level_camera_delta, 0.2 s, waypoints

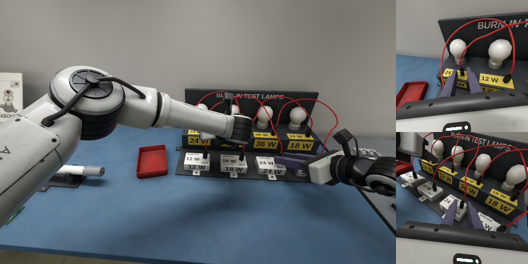R 277 394 444, -37 51 78, 90 0 43, 29. L 35 357 567, -23 51 83, 96 0 27, 29. Base. Camera 455, 0 55 84, 100 0 0

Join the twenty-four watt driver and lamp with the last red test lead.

R522463455501500500500 L516460442501500501500 B500500500
